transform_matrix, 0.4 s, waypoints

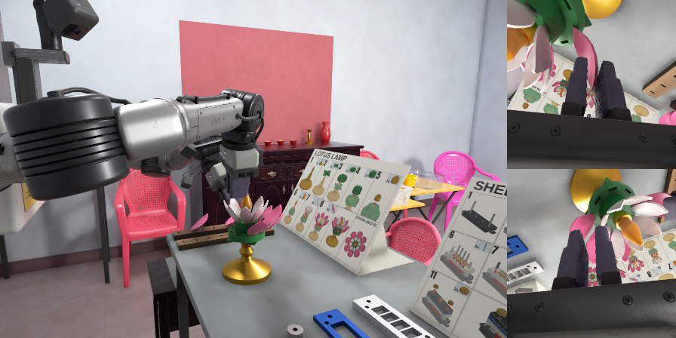R 521 -299 1015, 5 28 -96, 0 96 28, 12. L 565 -140 942, 31 -40 -86, -2 91 -42, 12. Base. Camera 302 -934 1178, 37 91 -17, 93 -38 0
right matrix: -0.999 -0.003 0.047 0.521 0.010 0.960 0.279 -0.299 -0.046 0.279 -0.959 1.015; gripper: 0.012
left matrix: -0.950 -0.019 0.313 0.565 -0.149 0.906 -0.396 -0.140 -0.276 -0.423 -0.863 0.942; gripper: 0.012
base: 0.000 0.000 0.000

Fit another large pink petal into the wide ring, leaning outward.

right matrix: -0.996 0.090 0.015 0.520 0.091 0.961 0.261 -0.282 0.009 0.261 -0.965 1.013; gripper: 0.015
left matrix: -0.951 -0.021 0.310 0.554 -0.147 0.908 -0.392 -0.120 -0.273 -0.418 -0.866 0.966
